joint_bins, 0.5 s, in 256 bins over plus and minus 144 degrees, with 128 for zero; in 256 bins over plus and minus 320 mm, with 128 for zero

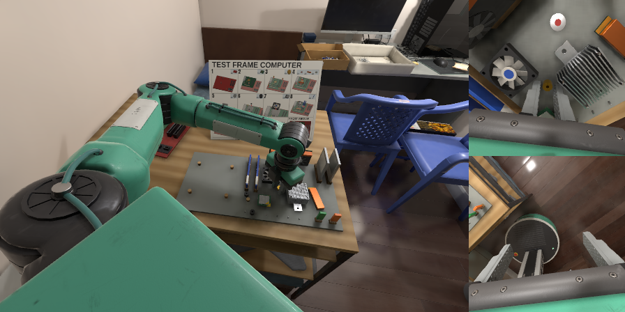R joints 113 56 -91 124 -69 97 -111, 442 -236 283, 0 0 -100, 0 -100 0, 110. L joints 74 46 -88 117 75 -87 53, 490 181 26, 0 1 -100, -31 -95 -1, 21. Torso joints 606. Base. Head 40 47. Camera 116 51 576, 52 44 -73, 64 -77 0

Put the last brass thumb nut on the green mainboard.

128 128 128 128 128 128 128 255 129 128 129 128 129 127 128 0 128 128 128 128 128 128
